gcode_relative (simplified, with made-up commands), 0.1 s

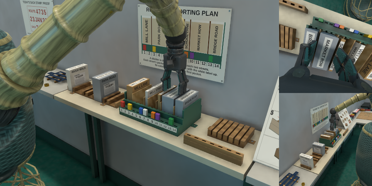R 724 -247 158, 0 0 -100, -29 96 0, 64. Base. Camera 46 -1018 585, 50 77 -40, 83 -56 -3

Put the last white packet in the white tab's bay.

G91 G1 X-4.3 Y11.3 Z2.3
